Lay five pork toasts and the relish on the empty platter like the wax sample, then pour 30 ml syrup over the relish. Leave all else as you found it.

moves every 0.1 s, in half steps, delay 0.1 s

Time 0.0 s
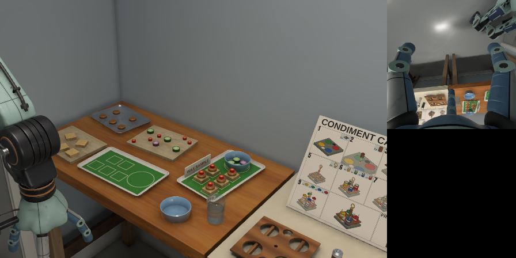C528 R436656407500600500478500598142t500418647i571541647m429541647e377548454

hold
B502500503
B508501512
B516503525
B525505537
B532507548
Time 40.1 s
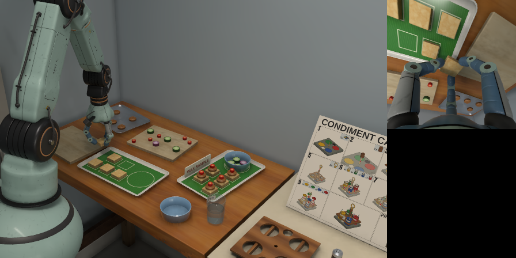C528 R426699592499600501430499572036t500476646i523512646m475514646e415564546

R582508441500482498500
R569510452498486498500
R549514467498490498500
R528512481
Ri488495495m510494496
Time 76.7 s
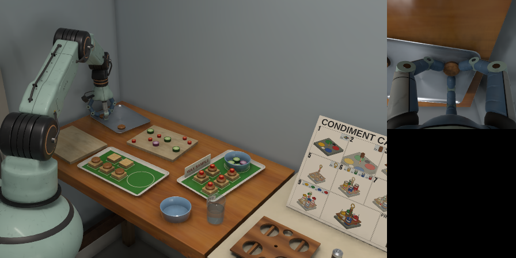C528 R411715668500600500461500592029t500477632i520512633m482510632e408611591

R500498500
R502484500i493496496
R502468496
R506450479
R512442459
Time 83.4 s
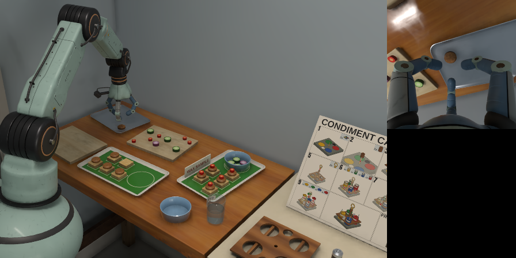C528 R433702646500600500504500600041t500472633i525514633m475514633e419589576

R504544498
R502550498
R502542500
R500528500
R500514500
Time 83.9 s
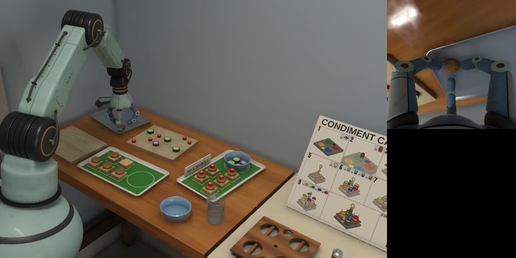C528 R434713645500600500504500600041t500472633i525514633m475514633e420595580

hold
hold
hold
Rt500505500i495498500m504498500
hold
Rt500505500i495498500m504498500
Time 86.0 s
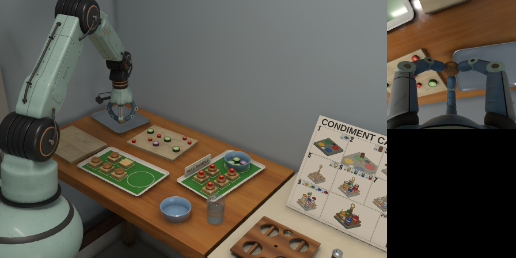C528 R437700629500600500489500599026t500477632i519511632m484509632e420581568

R523494393498470500500
R521498393498470500500t500505498
R521500391498470500500
R521502393498470500500
R521504395498474500500
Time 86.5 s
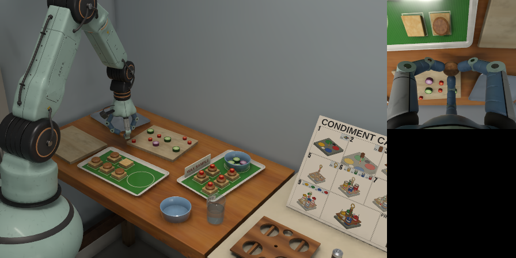C528 R443699600500600500461500592026t500477632i519511632m484509632e421569552

R520506399500478498500
R515510416500482498500
R512514440498488500500
R509512467
R503506486
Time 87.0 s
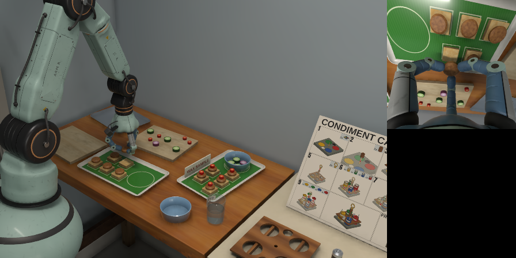C528 R447701578500600501446499584026t500478632i519511632m484509632e423564542

hold
hold
hold
R500514502
R500526504
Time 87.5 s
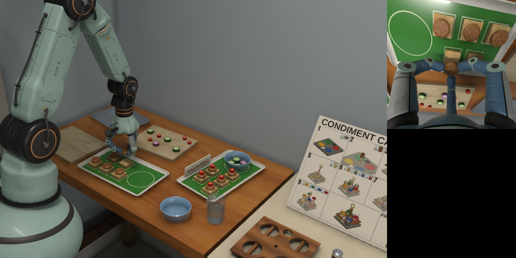C528 R447702577500600500446500584026t500478632i519511632m484509632e423564542

R500534504
R500538502
R500532500
R500522500
hold
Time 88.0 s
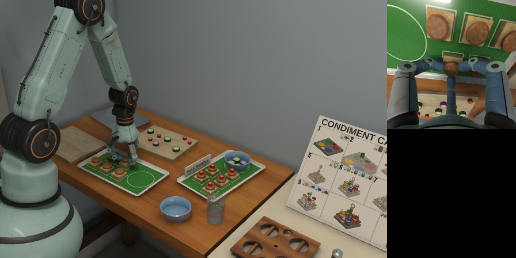C528 R447711578500600500446500584026t500478632i519511632m484509632e428569549

R500502500
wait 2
Rt500502499i496498498m503498499
Rt500500499i499500500m501500500
Rt500498500i502501500m498501500
Rt500496500i504502500m496502500
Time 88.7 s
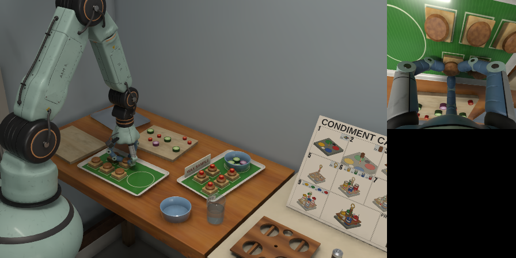C528 R447711578500600500446500584027t500477632i519511632m483509632e428569549

Rt500493501i506503500m493504500
Ri505503500m493505500
Rt500498500i503502500m495503500
Rt500501500
R500492500
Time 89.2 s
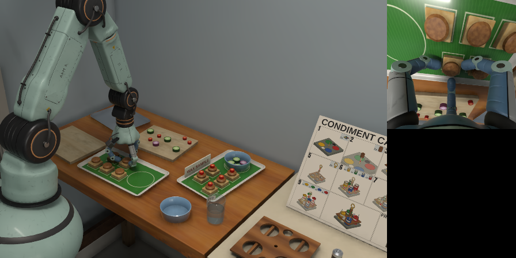C528 R447712578500600500446500584042t500470633i525515632m475514632e428569549

R500480500
R500460500
R498440500
R498426500
R500422500
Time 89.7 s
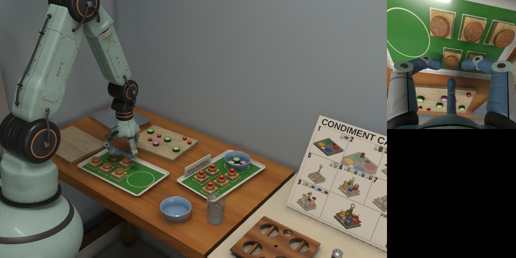C528 R447703578500600500446500584042t500471633i525515633m475514632e424565543

R500430500
R500448500
R500470500
hold
hold
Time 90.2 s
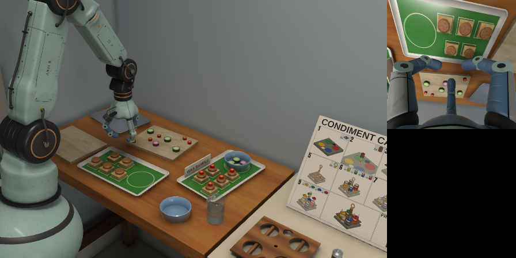C528 R447687578500600500446500584042t500471633i525515633m475514632e416558532

hold
B495498500
B484492501
R500498496 B471485502
R499496492 B463481503
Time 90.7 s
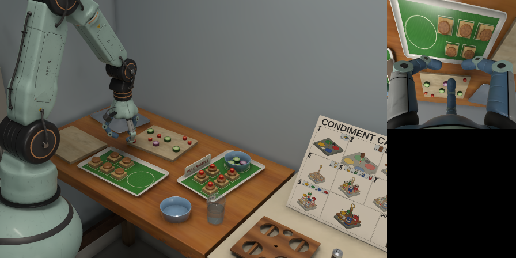C528 R447688576500600499446500584042t500471633i525515633m475514632e415558529

B464482503
B474487502
hold
hold
hold
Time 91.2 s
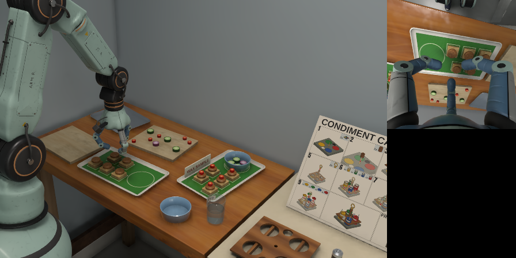C528 R443687558500600500445500584042t500471633i525515633m475514632e412558512

hold
hold
hold
hold
R502504516t500506500i496497500m504498501
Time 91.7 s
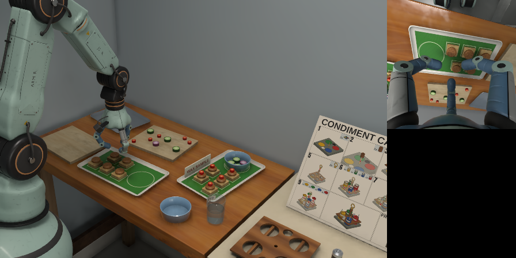C528 R443687559500600500445500584042t500471633i525515633m475514632e412558513

R504506534
R506510556i496498500m504498500
R510514573t500503500i496498500m505498500
R511516587t500499499i498499499m502499499
R510518595t500501498i495497497m505497497
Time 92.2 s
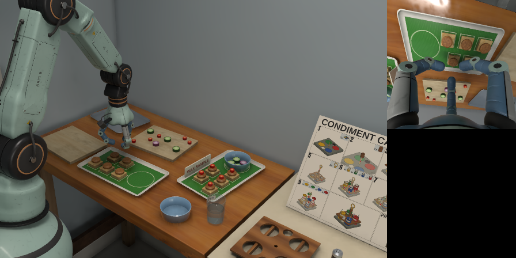C528 R445689571500600500445500584031t500478633i521512633m479512633e416562521

R510518597t500499499i499499499m501499499
R512518595t500502500i497498499m503498499
R512518595t500499501i501501501m500500501
R510520593t500502500i498499500m503498500
R509522588t500501500i500500501m500500501
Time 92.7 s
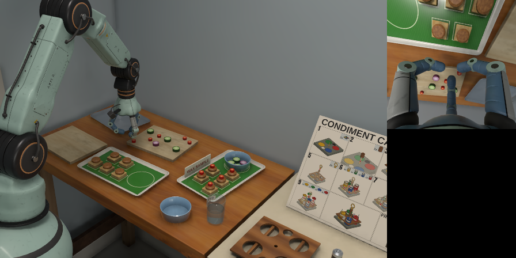C528 R448694597500600499445501584025t500478632i517510631m483510631e421573538

R510524579t500501500i501500501m498501501
R508522559t500500501
R504520536
R502512516
hold
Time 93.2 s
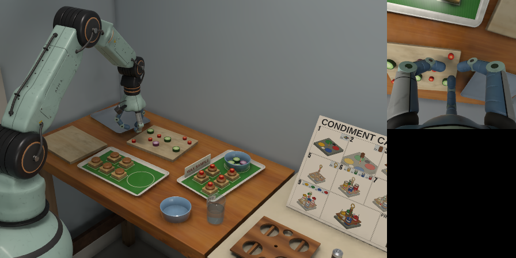C528 R449700615500600499445500584026t500479633i518510632m482510632e424585551

hold
hold
R500516498
R501532494
R501548492500502500500
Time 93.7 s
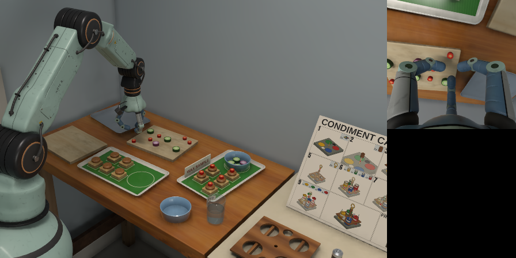C528 R450702616500600500445500584026t500479633i518510632m482511632e424586551

R501554494
R500546496
R500532498
R500516500
R500508500m500500501
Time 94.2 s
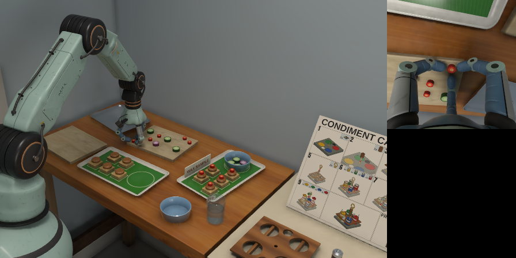C528 R450713614500600500446500584026t500479632i518510632m482511632e426591555

Ri500501501
hold
Rt500504501i496499501m503498501
R500502500
R500498500t500504501i496498501m503498501
R500496500t500503500i496498500m504498500
Rt500504500i496497500m504498500
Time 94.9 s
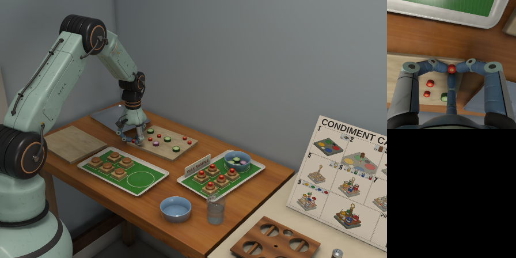C528 R450713614500600500446500584019t500483632i515509632m485509632e426591555

Rt500499500i500499500m504497500
Ri501500500m504497500
Rm504497500
Rm504498500
Rm505498500
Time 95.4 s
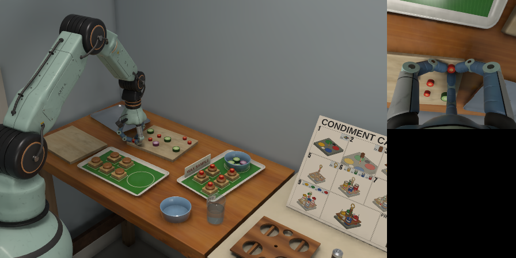C528 R450713614500600500446500584014t500483633i514509633m490505633e426591555

R500498500m505498500
R500486500t500502499i497498498m502499498
R498472496t500504498i495497497m503498496
R489454487m502499497
R479440476
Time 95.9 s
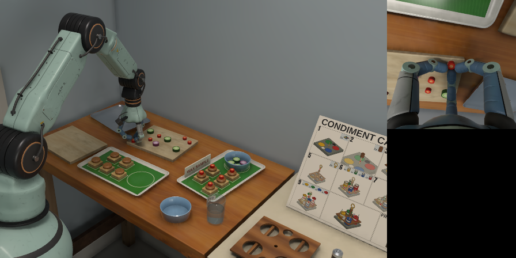C528 R450709614500600500446500584010t500483632i513508632m495503631e425589553

R465446455i497496498
R451460439t500503499
R442476430t500504498m501499499
R440488426i497495498m502499499
R440496426t500504498i495497497m503498498
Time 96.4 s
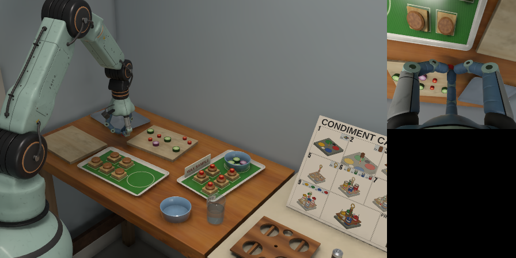C528 R438697599500600501446500584004t500487631i510506631m496502630e417572539

R440502426t500503499i495498497m504498498
R442506430t500503502i497499502m500501503
R449508437m500501503
R461512454t500504501i497499501
R477514470t500505500i495497500
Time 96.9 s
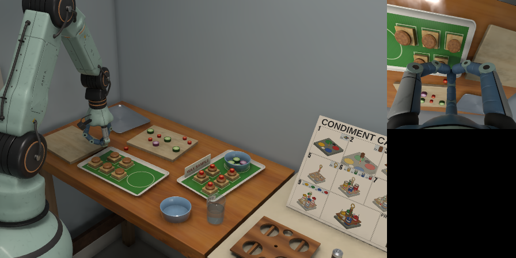C528 R424698582500600500446500584001t500489633i509505633m496502632e412566531

R491510487t500506499i495497499
R498502496t500502498i496498497m503498498
Rt500503497i495498496m504497497
R500500500t500503502i497499500m502498500
Rt500503502m502498500
